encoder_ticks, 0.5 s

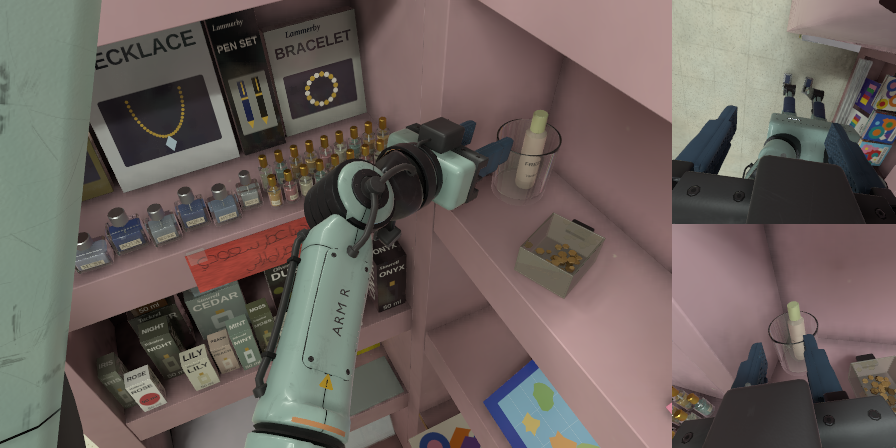R joints -108 37 -142 91 -43 43 52, 283 -467 1423, 36 -90 -26, -93 -37 -1, 40. L joints -22 4 6 70 -21 110 21, 312 174 1273, 0 0 -100, 0 -100 0, 94. Torso joints 339. Camera -113 -154 1803, 66 -21 -72, -38 -92 -8
817,2464,427,3084,1563,2543,2638,40,1792,2099,2113,2850,1805,3296,2287,94,339

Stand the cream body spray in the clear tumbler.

814,2474,432,3088,1567,2554,2640,40,1792,2098,2113,2851,1805,3295,2287,94,339
